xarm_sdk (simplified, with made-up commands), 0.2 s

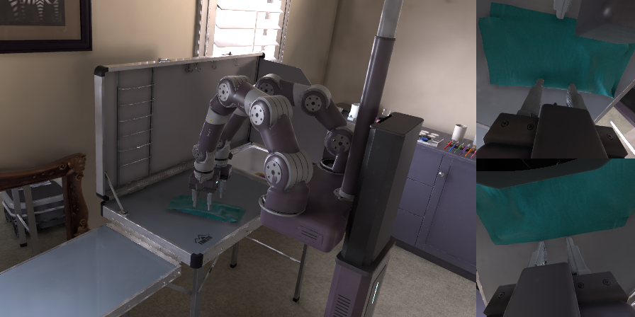R 474 -68 826, -1 0 -100, 93 36 -1, 38. L 441 52 833, 3 -12 -99, -94 -35 1, 45. Base. Camera -388 1137 1580, 50 -78 -37, -81 -58 11
right.set_servo_cartesian([474.0, -68.4, 825.6, -179.6, 0.0, 111.3])
right.set_gripper_position(340)
left.set_servo_cartesian([441.2, 52.1, 833.2, 179.4, -7.2, -69.7])
left.set_gripper_position(404)
base.move(0.0, 0.0, 0.0)

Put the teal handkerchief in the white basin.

right.set_servo_cartesian([474.0, -68.4, 811.5, -179.7, 0.0, 111.3])
left.set_servo_cartesian([441.1, 51.9, 819.6, 179.5, -8.1, -69.6])
base.move(0.1, 0.0, 0.0)
